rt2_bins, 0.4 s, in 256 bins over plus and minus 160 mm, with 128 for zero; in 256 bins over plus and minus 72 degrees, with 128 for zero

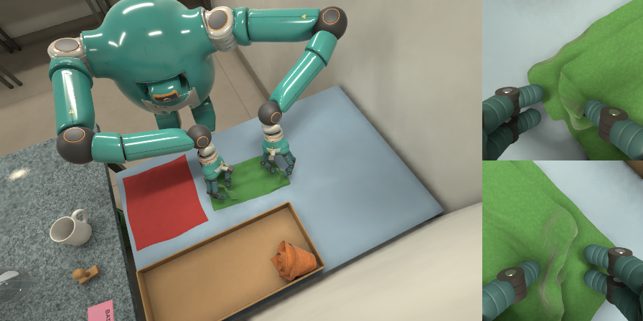R 496 111 24, 42 12 -90, 73 -63 25, 35, tips 0 -27 145, 12 25 147, -12 25 147. L 480 319 27, 43 7 -90, -42 -87 -26, 34, tips 0 26 145, 12 -23 147, -12 -26 147. Base. Camera 804 137 833, -44 7 -89, 25 97 -5

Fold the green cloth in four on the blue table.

0 133 125 127 128 130 128 180 128 129 128 128 127 128 128 128 128 132 132 127 127 130 128 181 128 128 128 128 129 127 128 129 128 128 128 128
